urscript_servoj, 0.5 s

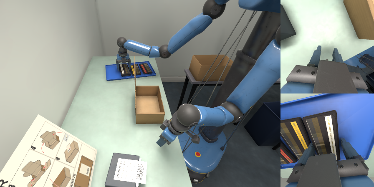R joints 28 34 69 -3 -103 -116, 561 -483 28, -2 -4 -100, 100 -5 -1, 85. L joints 10 13 107 16 -110 -57, 525 235 63, 19 -22 -96, -81 -59 -2, 39. Torso joints 622. Base. Camera 732 532 635, -23 -72 -65, -96 28 2
servoj([0.4894, 0.5909, 1.2051, -0.0458, -1.7905, -2.0202]) # right
rq_move(24) # right
servoj([0.1668, 0.2208, 1.8725, 0.2714, -1.9243, -0.9972]) # left
rq_move(148) # left
set_torso([0.622])
set_base([0.000, 0.000, 0.0000])

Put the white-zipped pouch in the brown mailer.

servoj([0.5099, 0.5946, 1.1718, 0.0010, -1.7708, -2.0284]) # right
rq_move(57) # right
servoj([0.1629, 0.2247, 1.8676, 0.2687, -1.9244, -0.9944]) # left
set_base([0.000, 0.000, 0.0001])
